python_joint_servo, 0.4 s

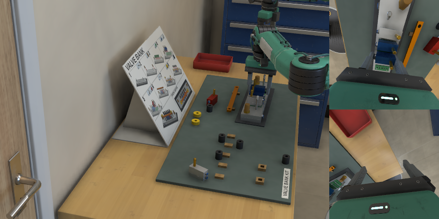R joints 92 15 -85 68 -90 96 -127, 704 -51 151, 0 0 -100, 0 -100 0, 110. L joints 85 58 -87 108 87 -89 -23, 558 308 74, 0 0 -100, 95 30 0, 58. Torso joints 569. Base. Camera -92 1880 837, 50 -74 -46, -82 -57 2
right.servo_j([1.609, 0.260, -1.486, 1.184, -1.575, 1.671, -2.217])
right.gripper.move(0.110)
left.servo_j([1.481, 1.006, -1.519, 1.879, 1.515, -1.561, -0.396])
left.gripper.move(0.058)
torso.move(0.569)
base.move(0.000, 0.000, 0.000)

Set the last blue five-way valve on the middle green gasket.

left.servo_j([1.464, 1.006, -1.525, 1.876, 1.500, -1.544, -0.398])
left.gripper.move(0.048)
